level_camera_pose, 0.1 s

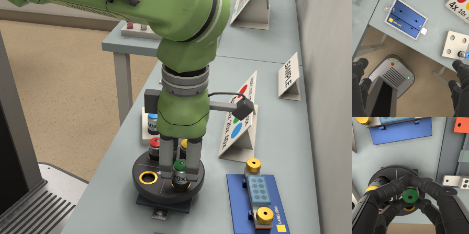R 15 398 405, 0 100 0, -14 0 -99, 0, tips 19 -6 147, 18 6 146, -18 6 146, -18 -6 146. L -109 259 826, 19 98 -11, 25 -15 -96, 126, tips 18 74 147, 18 -74 147, -18 -74 147, -18 74 147. Camera 481, 1 60 80, 100 -2 0
R504600351500600500486500401000t500500500i500500500m500500500r500500500 L473565456519598489525485404126t500500500i500500500m500500500r500500500

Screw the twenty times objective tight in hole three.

R504599351500600500442500419000t500508496i500487494m500489495r500510496
